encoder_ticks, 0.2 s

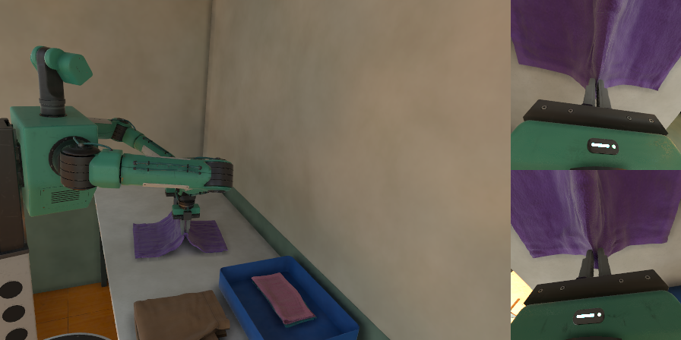R joints 88 26 -117 104 -99 63 8, 513 -83 99, 0 1 -100, 96 -29 -1, 9. L joints 78 32 -102 93 78 -72 -44, 585 140 98, 0 0 -100, -95 31 0, 4. Torso joints 743. Base. Camera -173 -1333 889, 61 73 -32, 79 -61 11
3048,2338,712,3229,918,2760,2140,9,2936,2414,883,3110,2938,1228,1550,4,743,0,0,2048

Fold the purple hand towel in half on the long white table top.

3078,2348,728,3250,947,2785,2136,5,2960,2423,900,3129,2965,1194,1555,0,743,0,0,2048
